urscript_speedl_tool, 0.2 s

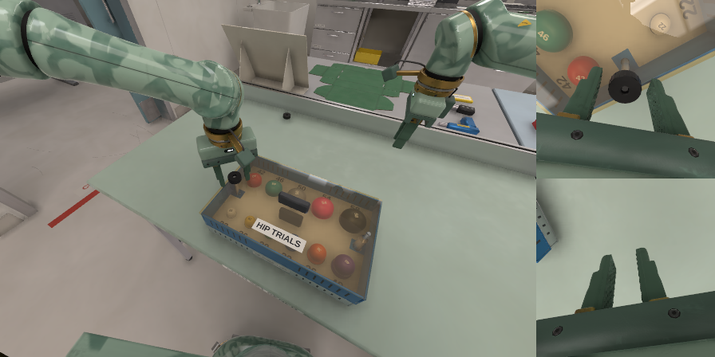R 322 295 376, 1 100 0, 46 0 89, 24. L -81 350 300, 1 100 0, -95 1 -32, 50. Base. Camera 456, 0 76 65, 100 0 0

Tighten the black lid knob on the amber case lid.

speedl(in_tool([0.000, 0.000, 0.000, 0.00, 0.00, 0.00]), a=5) # right
rq_move(200) # right
speedl(in_tool([-0.004, -0.003, 0.000, -0.02, -0.01, -1.10]), a=5) # left
rq_move(140) # left
set_base([0.000, 0.000, 0.00])
